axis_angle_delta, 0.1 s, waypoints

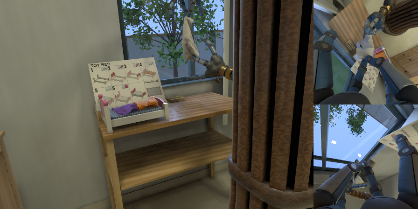R 637 -161 1058, 88 34 33, -41 89 20, 0, tips 0 -9 181, 116 0 177, 0 7 182, -115 0 177. L 661 -130 1306, 0 0 -100, -97 -23 0, 0, tips 0 12 182, 115 0 177, -1 -7 182, -115 0 177. Base. Camera -445 514 1144, 90 -34 -26, -37 -92 -8

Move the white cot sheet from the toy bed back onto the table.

right position: 0.6 -0.9 0.4; rotation: -0.83 0.50 -0.24 7.2; thumb: 0.0 1.6 -0.9; index: 0.1 0.0 -0.1; middle: 0.0 -2.2 -1.2; ring: 0.0 0.0 0.0
left position: 0.2 1.4 -0.4; rotation: 0.73 -0.09 -0.68 0.6; thumb: 0.0 -1.8 -1.0; index: 0.1 0.0 0.0; middle: 0.1 2.2 -1.1; ring: -0.1 0.0 0.0
base: 0.0 0.0 0.0
